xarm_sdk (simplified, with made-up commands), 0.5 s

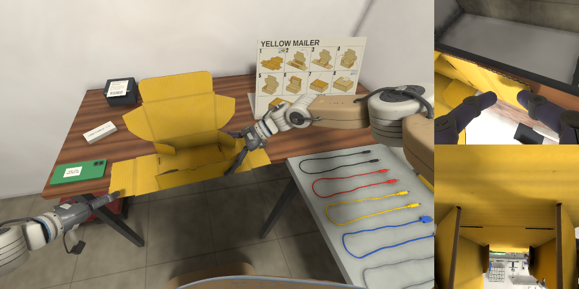R 484 -109 883, 1 79 -61, -100 0 -1, 126, tips 0 -84 142, 0 76 145. L 392 245 892, 66 -42 -62, 13 88 -46, 21, tips 0 20 146, 0 -18 146. Base. Camera 94 -14 1411, 63 -12 -76, -19 -98 0
right.set_servo_cartesian([483.8, -108.8, 883.3, -179.4, 52.5, -89.8])
right.set_gripper_position(850)
right.move_thumb(0.0, -83.6, 141.7)
right.move_index(0.0, 76.4, 144.9)
left.set_servo_cartesian([392.1, 244.5, 891.5, -143.2, 39.6, -162.9])
left.set_gripper_position(144)
left.move_thumb(0.0, 19.6, 145.7)
left.move_index(0.0, -18.3, 146.4)
base.move(0.0, 0.0, 0.0)

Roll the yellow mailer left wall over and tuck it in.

right.set_servo_cartesian([482.8, -108.5, 882.6, -180.0, 52.5, -89.9])
right.move_thumb(0.0, -61.3, 150.4)
right.move_index(0.0, 43.4, 152.9)
left.set_servo_cartesian([386.6, 237.9, 863.2, -141.7, 39.5, -159.0])
left.set_gripper_position(145)
left.move_thumb(0.0, 19.7, 145.7)
left.move_index(0.0, -18.7, 146.5)
base.move(-0.1, 0.0, 0.0)
